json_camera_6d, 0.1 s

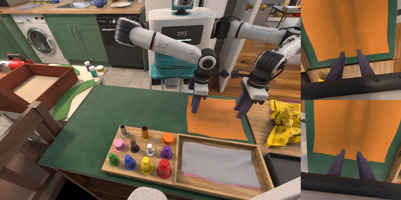R 214 36 681, 4 71 70, -19 70 -69, 36. L 412 56 646, 4 72 70, 20 -69 70, 36. Base. Camera 553, -5 -71 -70
{"right": {"position": [0.214, 0.036, 0.681], "rotation": [0.981, 0.104, -0.166, -0.191, 0.696, -0.692], "gripper": 0.036}, "left": {"position": [0.412, 0.056, 0.646], "rotation": [-0.979, -0.107, 0.172, 0.198, -0.690, 0.696], "gripper": 0.036}, "base": [0.000, 0.000, 0.000]}

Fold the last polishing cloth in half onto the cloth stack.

{"right": {"position": [0.215, 0.042, 0.687], "rotation": [0.981, 0.104, -0.166, -0.191, 0.696, -0.692], "gripper": 0.036}, "left": {"position": [0.412, 0.063, 0.653], "rotation": [-0.979, -0.108, 0.171, 0.197, -0.694, 0.693], "gripper": 0.036}, "base": [0.000, 0.000, 0.000]}
